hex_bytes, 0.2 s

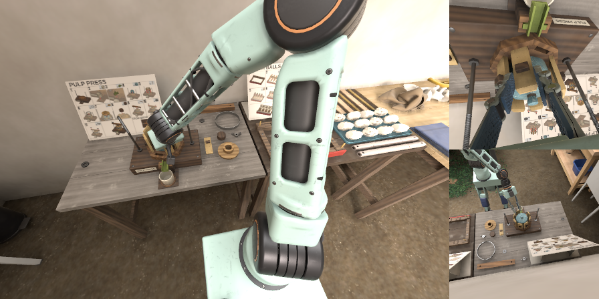R -239 505 443, -33 80 50, -84 -1 -54, 35. Base. Camera 668, 0 78 63, 100 0 0

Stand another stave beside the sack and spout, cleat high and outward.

8008008008078017FBD18800800800
